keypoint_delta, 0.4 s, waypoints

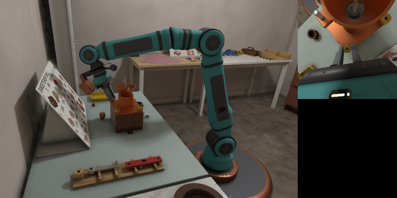R -164 390 915, 42 91 -6, -13 -1 -99, 23. Base. Camera 506, 2 39 92, 100 -4 0

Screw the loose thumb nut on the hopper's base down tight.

R501500506500501477494501499 B500500500
